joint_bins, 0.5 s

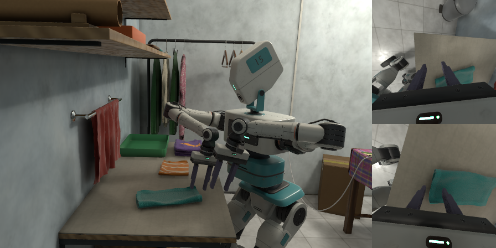R joints 104 21 -104 124 -94 81 31, 354 -61 772, 19 -6 -98, 93 -31 20, 54. L joints 121 53 -106 120 -75 74 132, 421 163 875, 18 -20 -96, 90 -37 25, 50. Torso joints 203. Base. Camera 1151 977 1349, -56 -81 -20, -83 56 3

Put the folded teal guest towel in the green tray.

121 125 120 125 116 124 130 108 128 128 128 128 128 128 128 99 128 128 128 128
